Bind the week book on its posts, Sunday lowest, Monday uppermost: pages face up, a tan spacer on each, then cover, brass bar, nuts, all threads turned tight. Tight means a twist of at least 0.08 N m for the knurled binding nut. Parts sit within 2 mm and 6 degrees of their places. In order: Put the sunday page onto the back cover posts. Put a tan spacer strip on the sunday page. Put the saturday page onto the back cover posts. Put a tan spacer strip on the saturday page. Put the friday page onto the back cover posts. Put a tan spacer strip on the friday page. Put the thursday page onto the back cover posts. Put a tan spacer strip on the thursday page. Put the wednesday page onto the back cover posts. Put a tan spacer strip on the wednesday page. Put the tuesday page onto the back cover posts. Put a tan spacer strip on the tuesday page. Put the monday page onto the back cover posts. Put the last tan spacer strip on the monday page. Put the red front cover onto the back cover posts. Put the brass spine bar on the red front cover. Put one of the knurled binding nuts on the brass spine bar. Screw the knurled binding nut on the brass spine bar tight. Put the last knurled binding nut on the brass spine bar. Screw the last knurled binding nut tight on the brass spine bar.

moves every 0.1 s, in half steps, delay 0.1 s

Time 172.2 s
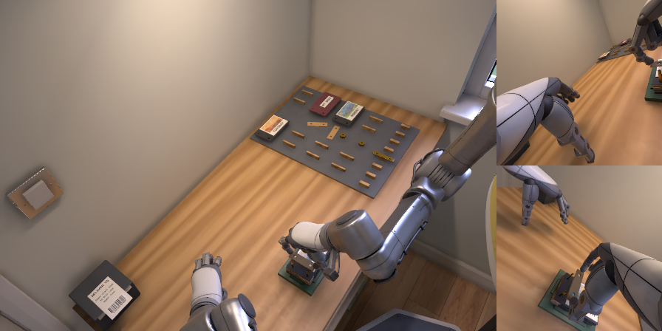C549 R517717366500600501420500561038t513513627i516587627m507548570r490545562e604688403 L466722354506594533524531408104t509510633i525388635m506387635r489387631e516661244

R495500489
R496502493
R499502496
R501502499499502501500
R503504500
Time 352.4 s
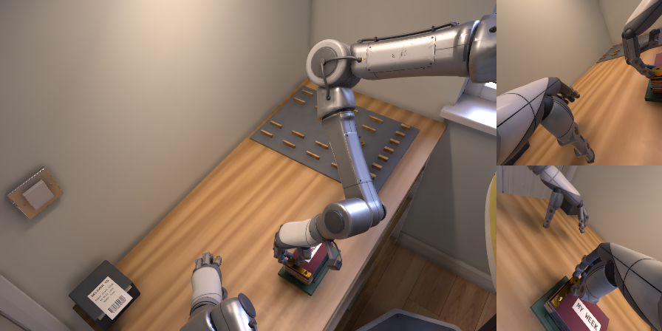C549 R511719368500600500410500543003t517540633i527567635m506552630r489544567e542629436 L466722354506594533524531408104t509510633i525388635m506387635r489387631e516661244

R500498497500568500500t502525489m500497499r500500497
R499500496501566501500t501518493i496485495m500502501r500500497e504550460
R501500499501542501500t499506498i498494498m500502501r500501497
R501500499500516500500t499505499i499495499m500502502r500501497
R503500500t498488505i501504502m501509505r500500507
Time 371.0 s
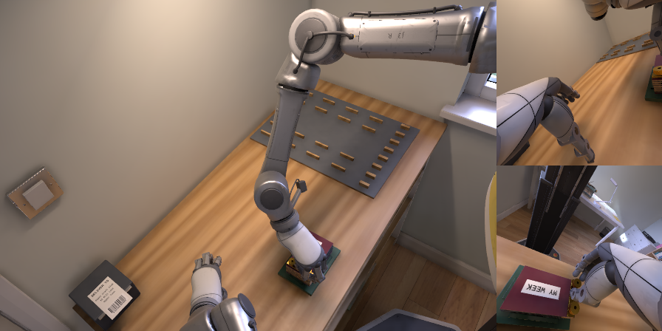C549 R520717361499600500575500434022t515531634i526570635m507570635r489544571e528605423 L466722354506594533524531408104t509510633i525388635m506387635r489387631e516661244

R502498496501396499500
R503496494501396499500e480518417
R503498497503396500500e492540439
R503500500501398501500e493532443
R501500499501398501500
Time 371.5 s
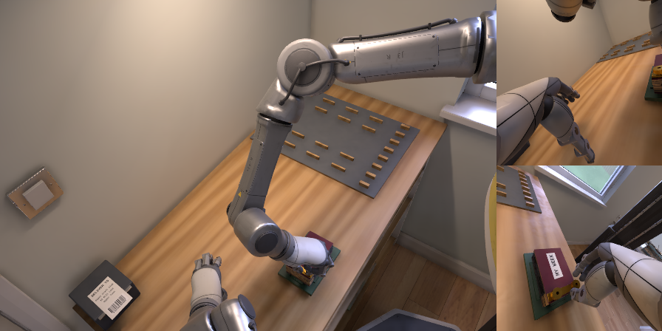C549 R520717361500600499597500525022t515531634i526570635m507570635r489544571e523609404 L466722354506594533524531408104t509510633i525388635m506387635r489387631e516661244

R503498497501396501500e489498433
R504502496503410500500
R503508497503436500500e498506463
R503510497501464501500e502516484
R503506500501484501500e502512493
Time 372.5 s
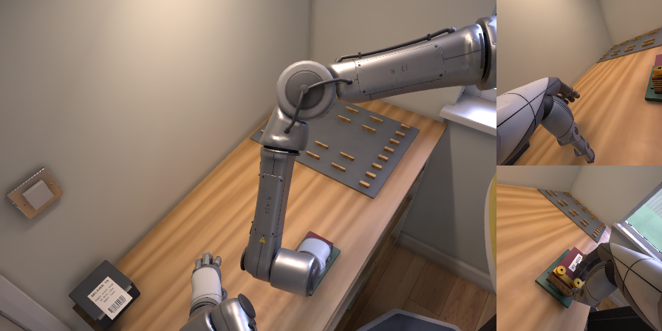C549 R520719360500600501549499587022t515531634i526570635m507570635r489544571e521609393 L466722354506594533524531408104t509510633i525388635m506387635r489387631e516661244

Rt501504500i500495500m500496500
R504498502499502499500i500495500m500496500
Ri500495500m500496500
R503498500500504500500t500499500i499499500m500501500
Rt501509497i499496498m500497498r500500499
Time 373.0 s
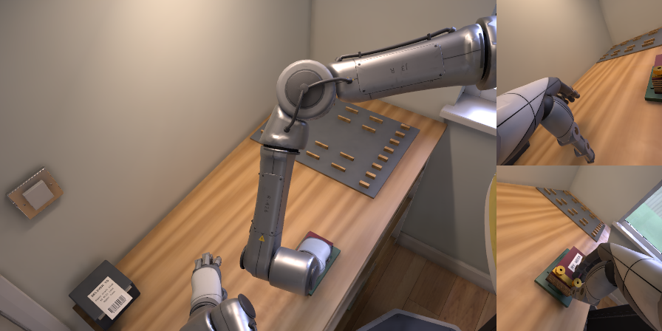C549 R520719360500600500550500586015t516534634i526565636m507566635r489544571e521609393 L466722354506594533524531408104t509510633i525388635m506387635r489387631e516661244

R501498501500506500500t502521493i498490496m500491496r500500497
R501498501500512500500t501518494i498491497m500492497
R504498502500528500500t501514496m500495498r500500497
R504498502499548501500t501516494i498491496m499493497r500500497
R503498503499574501500t501519493i498489496m499492497r500500497
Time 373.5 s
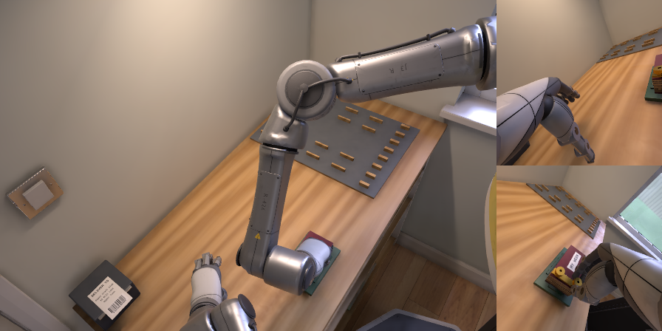C549 R520719360500600500564500577011t516537633i525564635m507564634r489544567e522612397 L466722354506594533524531408104t509510633i525388635m506387635r489387631e516661244

R503498503500594500500t501518493m499493497r500500497
R503498503500604500500t501520492i498489496m500492496r500501497
R503498503499606501500t501522491i498488495m500491495r500501497
R503498503499606501500t501523490i498487495m500490495
R504498502497604500500t501523491r500501498
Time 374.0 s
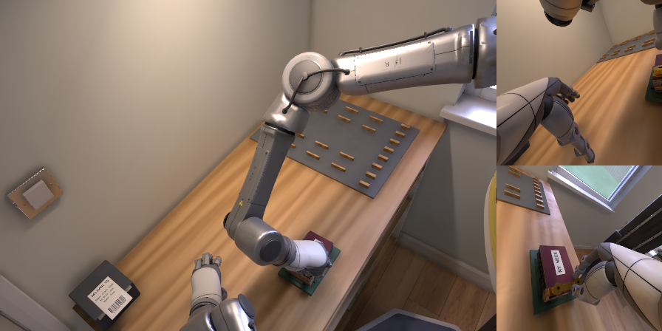C549 R520719361500600501600500497009t517538633i526563635m506564633r489545562e529619418 L466722354506594533524531408104t509510633i525388635m506387635r489387631e516661244

R504498502497604500500t501522491i498488496
R506498503499606501500t501521492i497489496m499491496r499501499e550508593
R504498502499606501500t501521492r499501499
R504498502499604501500t500519493i498491497m500492497
R504498502497604503500t500518493
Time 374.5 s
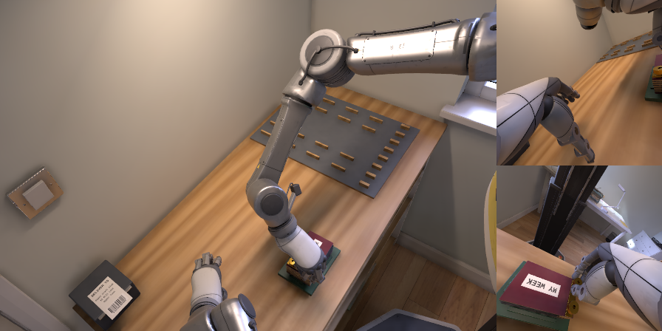C549 R520719361501600501544501410009t517538633i525563635m506564633r488546560e542621441 L466722354506594533524531408104t509510633i525388635m506387635r489387631e516661244

R504498502497604503500t500518493
R506498500499602501500t500517494
R506498495499598501500t500516494m500492496
R506496492496598501500t500516494i498491496e420400416
R502494496499600501500t500517494i498492497m500493497e459464445
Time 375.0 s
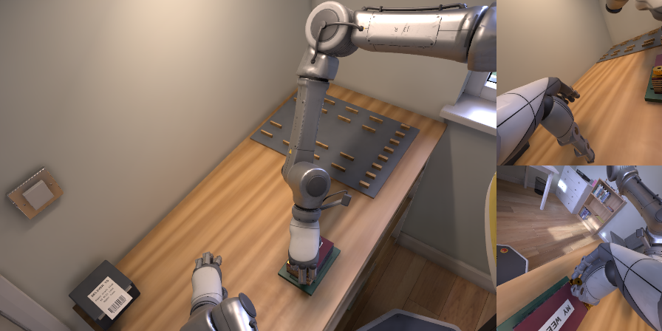C549 R520719360500600499461499408010t516537633i526562635m507564634r488546560e534602437 L466722355506594533524531408104t509510633i525388635m506387635r489387631e516661244

R501498504503604503500t500517494i498493497e503536494
R507500507503606503500t500519493i498493497e537592531
R508500506504606502500t500519493e561636536
R507500504503604500500t500519493i498492497m499492496e555636509
R506498500503604500500t500519493i498491497m499491496e533616471
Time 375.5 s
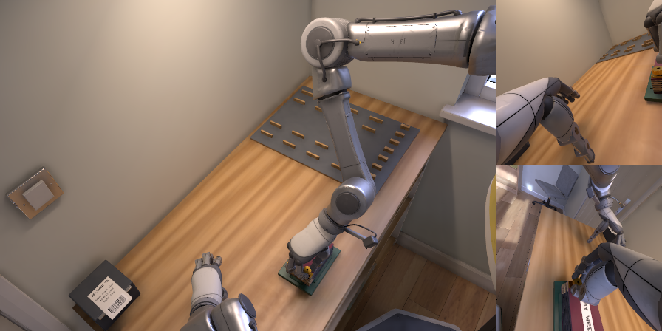C549 R520719361501600499402501482010t517538633i526563634m507564634r488546560e543625440 L467722354506594533524531408104t509510633i525388635m506387635r489387631e516661244

R503498497504604502500t500519493e520604448
R503498497504606502500t500519493i497490497e510588435
R504498499503602503500t500519493e513580432
R504498499503570503500t499519493i498490496
R506498500503528500500t499518493
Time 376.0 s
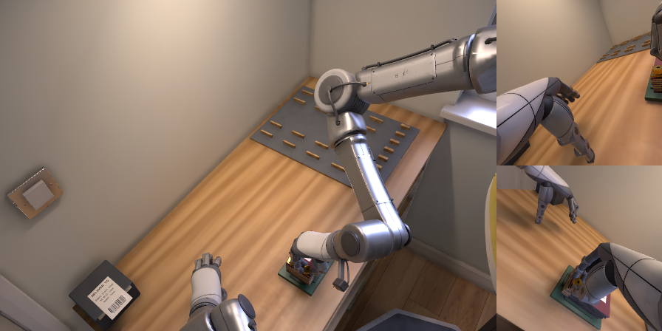C549 R520719360500600499427501569009t517538633i525563635m506564634r488546560e548647427 L466722354506594533524531408104t509510633i525388635m506387635r489387631e516661244

Rt499516494i499491497m500492497
Rt498512496i498494498m500495498
Rt499511496i498495498
R503496500500494500500t499505499i499497499m500498499
R503496500500488500500t500501500i501500500m500500499
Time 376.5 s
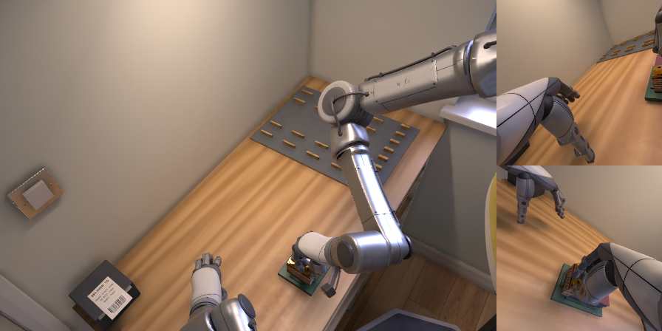C549 R520719360501600500431500572011t516537633i526563635m506564634r488546560e548648426 L466722354506594533524531408104t509510633i525388635m506387635r489387631e516661244

R504492502500478503500t500500499m500501500e488474514
R504486502499466501500t500500499i500501500e482460522
R501486501500440500500m500501500e479438536
R501492501500414500500t500499500i499502500m500502500e479418550
R501498501500400500500e483406555
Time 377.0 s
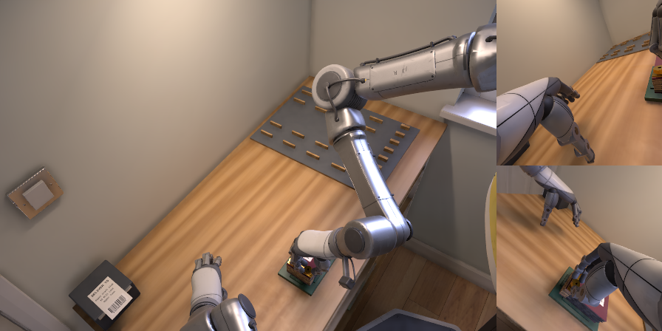C549 R520717360499600501403499525015t516535633i526566635m507567634r488546560e543635433 L466722354506594533524531408104t509510633i525388635m506387635r489387631e516661244

R503498503499396499500e489402555
R503498503499396499500t500499500
R503498503499396499500i500501500r500499501e514432556
R503498503499396499500t500498501i500502500m500501501r500498504
R503498503499396499500i500502500r500498505
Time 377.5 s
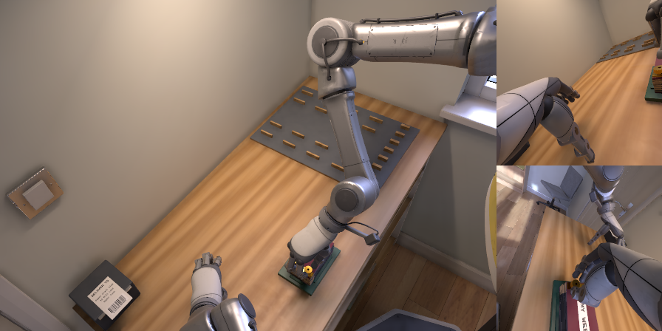C549 R520717361499600501419500442018t516534633i526567635m507567634r488545561e543614446 L466722354506594533524531408104t509510633i525388635m506387635r489387631e516661244

R501498501499394499500t500498501i500502500m500502501r501499506
R500496500497394497500r501499506
R499496501497396497500i500501500r500499505
R499498501499396499500t500499500m500501500e481504474
R500500500501396499500i500501500r500500502
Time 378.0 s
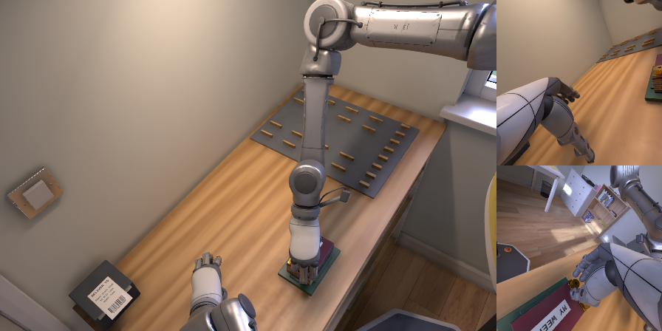C549 R520717361499600500513500401022t515531634i526570635m507570635r489543570e539607444 L466722354506594533524531408104t509510633i525388635m506387635r489387631e516661244

R500498500501396499500
R500496497500396497500
R500498497501396499500
R500498497501398499500
R500498497501396499500
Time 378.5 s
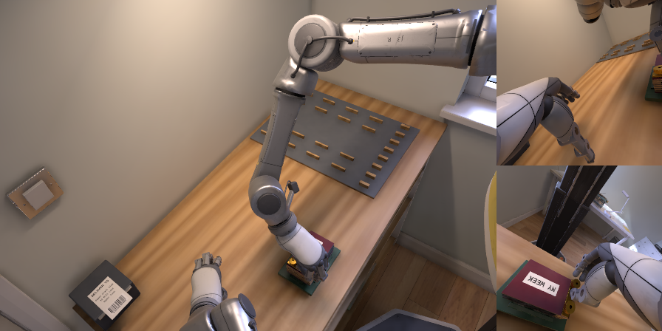C549 R520717361499600499584500446023t515531634i526570635m507570635r489543571e528608424 L466722354506594533524531408104t509510633i525388635m506387635r489387631e516661244

R502498496503396500500
R502498496503396500500e477512412
R503498497503396500500e489526433
R504500499503396500500
R503500497501396501500e488496429
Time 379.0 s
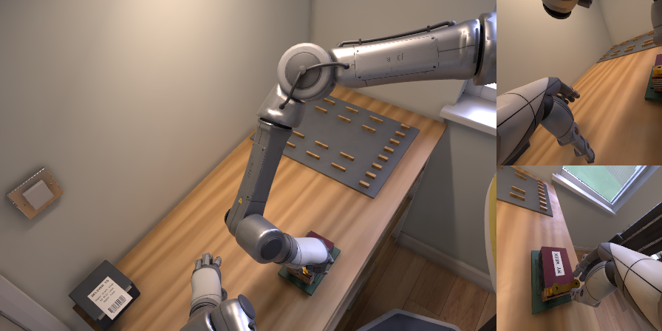C549 R520717361500600499592501539023t515531634i526570635m507570635r489543571e522609403 L466722354506594533524531408104t509510633i525388635m506387635r489387631e516661244

R503498497503398500500e492494442
R503504497503418500500
R503510497501444501500e498504469
R503510497500470500500e502510487
R503504500
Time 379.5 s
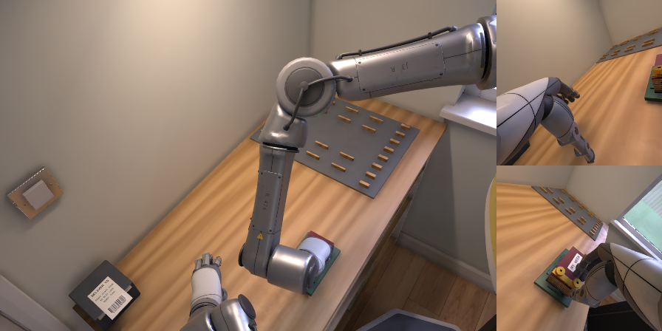C549 R520718360500600500550500587023t515531634i526570635m507570635r489543571e521609393 L466722354506594533524531408104t509510633i525388635m506387635r489387631e516661244

R503500500500498500500
R503498500
Rm500499500
Rt501504500i500496500m500496500
Rm500495500
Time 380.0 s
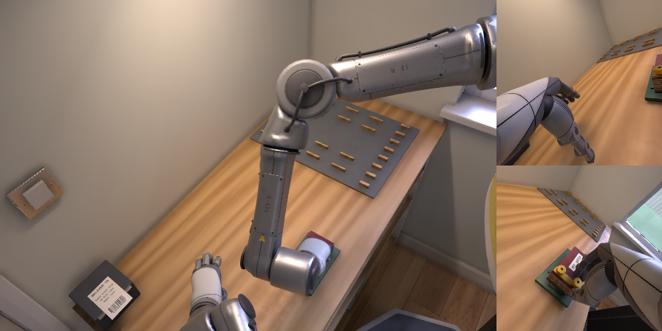C549 R520719360500600500549500587019t516533634i526568635m507568635r489543571e521609393 L466722354506594533524531408104t509510633i525388635m506387635r489387631e516661244

R501500501501502501500i500496500m500495500
Rt500503500i500496500
R503498500500504500500t500501500i499500500m500499500
Rt501509497i499496498m500495497r500500498
R503500500500506500500t501517494i498493497m500491496r500500497
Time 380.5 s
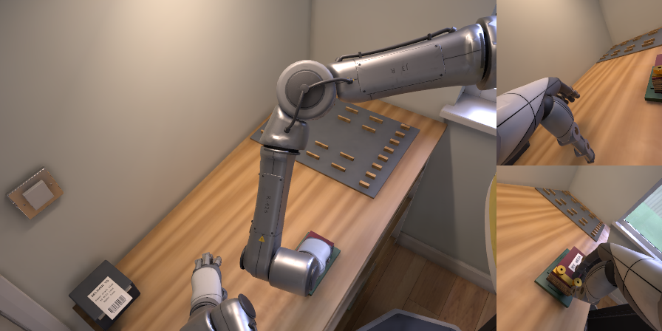C549 R520719360500600500551500586013t516536634i525565635m507565635r489543571e521609393 L466722354506594533524531408104t509510633i525388635m506387635r489387631e516661244

R503498500500510500500t501517494i499492497r500500497
R501498501499524501500t501517494i499491497m499491496r500500497
R503498503499544501500t501517494r500500497
R503498503500570500500t501516494r500500497
R501498504500592500500t501517494r500501497
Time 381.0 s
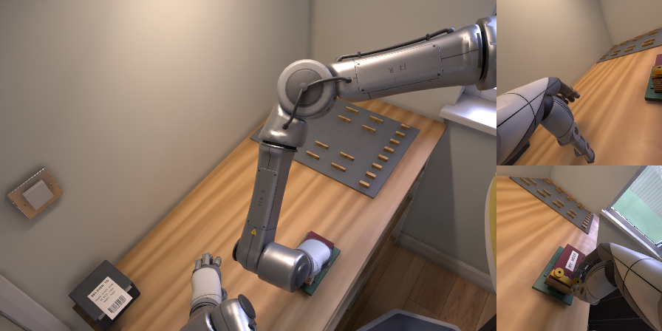C549 R520719360500600501577500564009t517538633i526564635m506563634r489543565e523613399 L466722354506594533524531408104t509510633i525388635m506387635r489387631e516661244

R503498503499602501500t501519493i498490497m500492497r500501497
R503498503499604501500t501521492i497489496m500491496r500501497
R503498503497606500500t501522492
R503498503497606500500t501520492r500501498
R504498504499606501500t501519493m500492497
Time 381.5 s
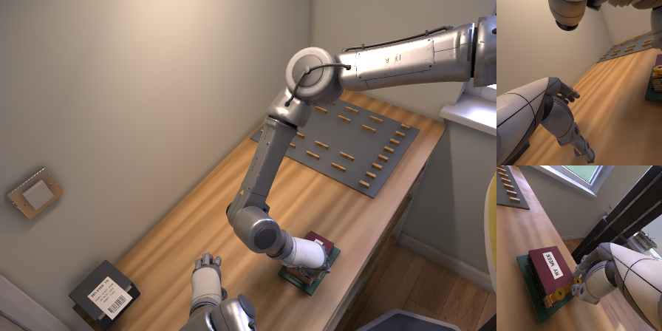C549 R520719361500600501596500472009t517538633i525565635m506562634r489545561e531620422 L466722354506594533524531408104t509510633i525388635m506387635r489387631e516661244

R506498503499606501500t500517494i499490497m500493497r500502499
R504498502499604501500t500516494e554508589
R504498502499604501500t500515494i499491497m501494497
R504498502497606503500t500514495i498492497m501495498
R504498502497604503500t500514495
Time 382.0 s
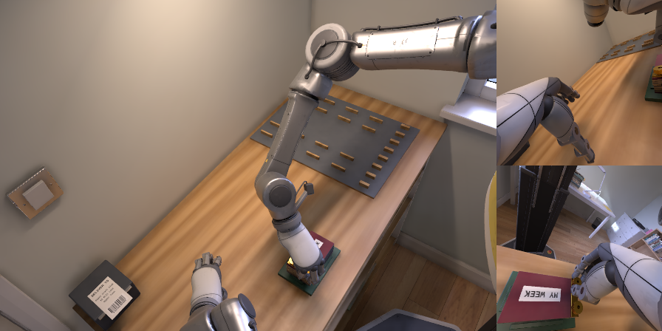C549 R520719361500600501529501404009t517538633i526564635m507563635r489547560e544620444 L466722354506594533524531408104t509510633i525388635m506387635r489387631e516661244

R506498500499602501500t500514495
R506498495497598500500t500515495
R507496490496598501500t500515495e420394421
R504494493497602503500t500516494m500494497e444446429
R501498504503604503500t500517494e491516481
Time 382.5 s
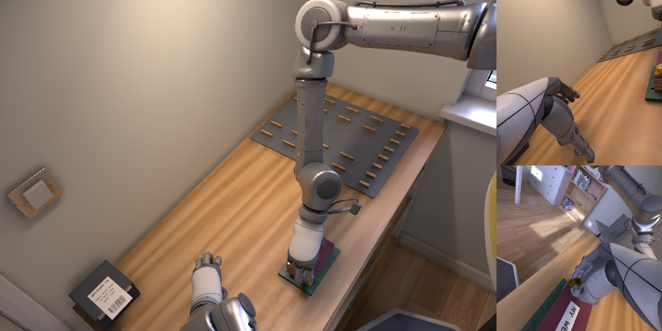C549 R520718359501600498439499420010t516537633i526564635m507563635r489547560e533601436 L466722354506594533524531408104t509510633i525388635m506387635r489387631e516661244

R505498506503606503500t500517494e530582523
R508500506501606501500t500517494i498492497e560630540
R507500504503604500500t500517494i498491497e559638519
R506498500503604500500t500517494e537622478
R504498496504606502500t500517494m499493497e523606451
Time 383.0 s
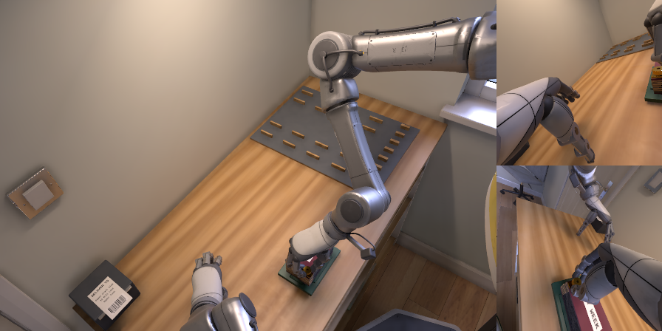C549 R520719361501600499401501517010t517538633i526564635m507563634r489547560e544630439 L466722354506594533524531408104t509510633i525388635m506387635r489387631e516661244

R503498494503604503500t500517494e512590437
R504498496503604503500t500517494e513582432
R506498497503578500500t500517494
R504496499503536500500t500517494
Rt500517494m500494498
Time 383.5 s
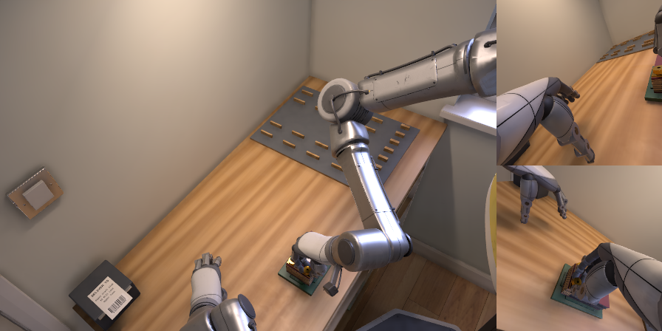C549 R520719360500600500432500573009t517538633i526565635m506562634r489547560e548648426 L466722354506594533524531408104t509510633i525388635m506387635r489387631e516660244

R503498500t499510497i499494498m500497499
Rt499510497
R503498500500496500500t499505498i499497499m500498499
R503496500500490500500t500501500i499500500m500500499
R503492500500480500500t500500499i500501500m500500499
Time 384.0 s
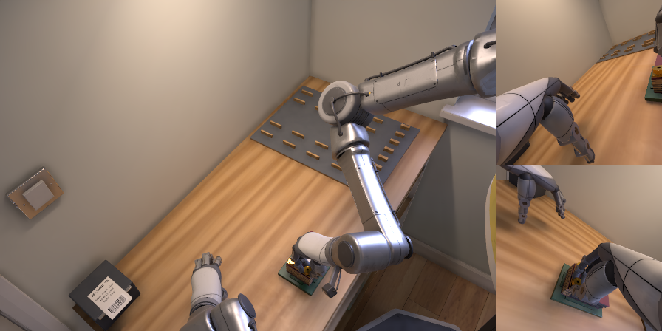C549 R520719360500600500428500569012t516536634i525566635m506564635r489547560e548647426 L466722354506594533524531408104t509510633i525388635m506387635r489387631e516660244

R503488500500470500500t500499500m500501500e484464521
R501488501499446501500i500501500e478442535
R501492501499418501500t500499500i500501500m500502500e477420549
R503496503500402500500t500498500i500503500m500503500e481406556
R504498504499396499500i500501500m500502500e487402553
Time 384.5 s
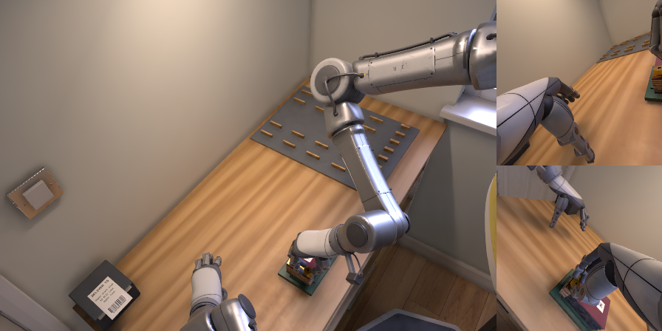C549 R520717360499600501400499509017t516534633i526568635m506567635r489547560e543631435 L466722354506594533524531408104t509510633i525388635m506387635r489387631e516660244

R503498503499396499500t500498500i500501500m500503500r500498504
R503498503499396499500t500498500i500501500m500503500r500499505e514432556
R501498504499396499500r500499506
R501498504499396499500t500498501m501501501r500499506
R501498501499396499500
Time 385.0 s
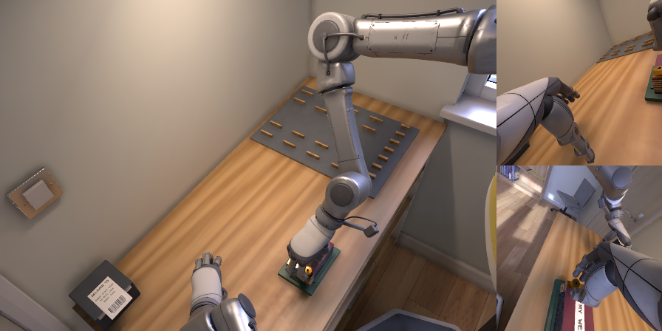C549 R520717361499600501429500429021t516532634i526569635m506570635r489545567e543612446 L466722354506594533524531408104t509510633i525388635m506387635r489387631e516661244

R500498500499396499500i500501500r500499504
R499498501499396499500r500499502
R499498501500396497500e481502474
R501498501500396497500
R500498503501396499500
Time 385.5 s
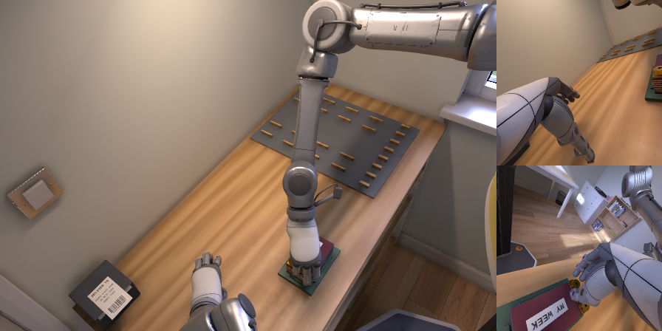C549 R520717361499600500519500402023t515531634i526570635m507570636r489543571e538608442 L466722354506594533524531408104t509510633i525388635m506387635r489387631e516660244

R500498500500396497500
R500498497501398499500
R499498496501398499500
R502498496501396499500e453496395
R502498496503396500500
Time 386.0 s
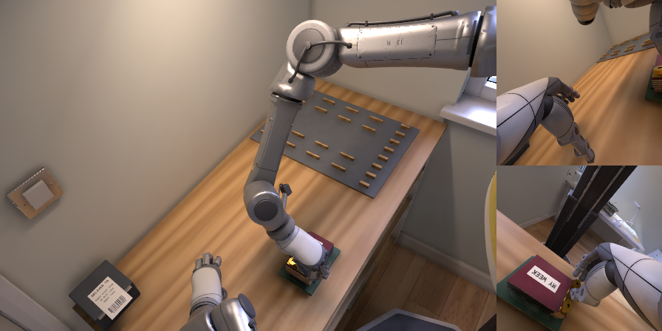C549 R520717361499600499595500469023t515531634i526570635m507570636r489543571e527608420 L466722354506594533524531408104t509510633i525388635m506387635r489387631e516661244

R502498496503396500500e472504403
R503498497503396500500e485522423
R503498500503396500500e488518429
R503500500503396500500
R503498497503396500500e490496437
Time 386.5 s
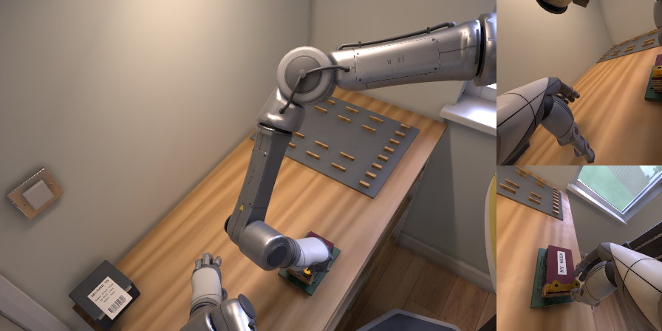C549 R520717361500600499585501553023t515531634i526570635m507570636r489543571e522608400 L466722354506594533524531408104t509510633i525388635m506387635r489387631e516661244

R502502496503412500500
R503510497501438501500
R504510499501466501500e501510480
Re503514497
R503500500500498500500
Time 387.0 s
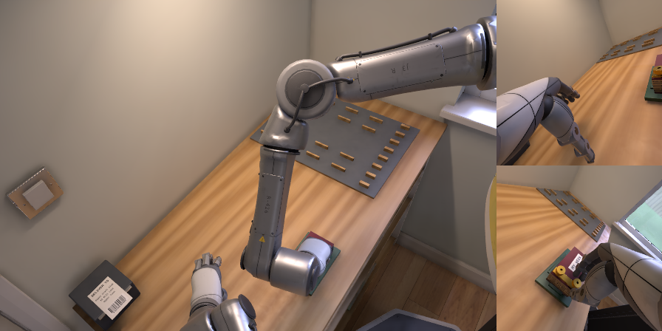C549 R520719360500600500549500587023t515531634i526570635m507570636r489543571e521609393 L466722354506594533524531408104t509510633i525388635m506387635r489387631e516661244

R503500500
hold
hold
Rt500503500i500499500m500497500
R501498501500502500500t501505500i500496500m500494500
Rt501505500
